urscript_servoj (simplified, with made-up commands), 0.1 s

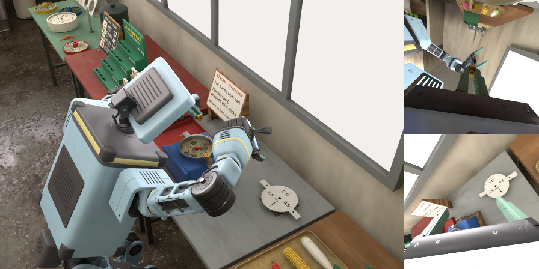R joints 3 128 47 116 -78 50 -100, 543 -234 353, 61 24 -75, -22 -87 -45, 110. L joints 94 52 -54 116 -35 38 -59, 463 62 332, -1 -100 0, 100 -1 0, 13. Torso joints 354. Base. Camera -245 -1228 1397, 38 68 -62, 86 -50 -2
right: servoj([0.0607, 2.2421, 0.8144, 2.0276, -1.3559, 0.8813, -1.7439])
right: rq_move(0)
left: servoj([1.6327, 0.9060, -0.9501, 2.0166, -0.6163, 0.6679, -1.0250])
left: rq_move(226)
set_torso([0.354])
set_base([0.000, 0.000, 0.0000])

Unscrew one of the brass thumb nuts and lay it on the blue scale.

right: servoj([-0.0469, 2.2616, 0.8464, 2.0345, -1.5221, 0.6350, -1.5651])
left: servoj([1.6281, 0.9057, -0.9492, 2.0159, -0.6151, 0.6686, -1.0289])
left: rq_move(255)
set_torso([0.355])
